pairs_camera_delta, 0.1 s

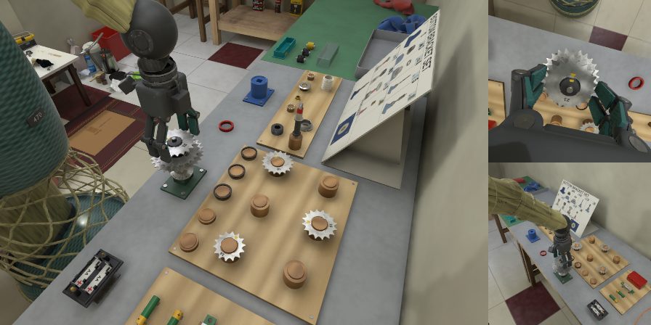R -147 -48 621, 0 68 73, 50 -64 59, 84. Camera 546, -1 -68 -73

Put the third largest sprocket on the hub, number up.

position x=+0 y=+11 z=+11 rotation rx=+0.0 ry=+0.1 rz=-0.1 grip=-13
